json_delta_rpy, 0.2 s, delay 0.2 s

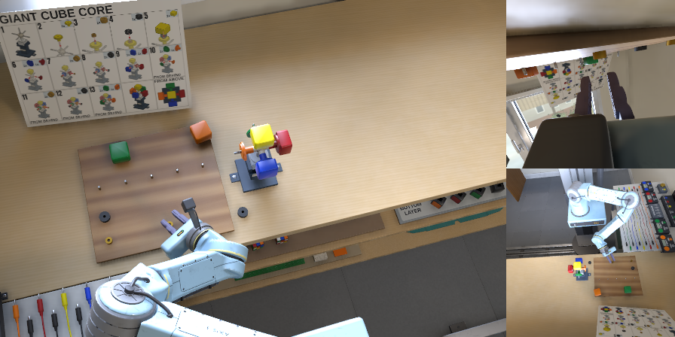R 523 215 48, 79 42 -45, -48 88 -2, 23. Base. Camera 82 234 1336, 36 -16 -92, -28 -96 6

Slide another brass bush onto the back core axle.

{"arm": {"position": {"x": -3.6, "y": 6.1, "z": -12.9}}}
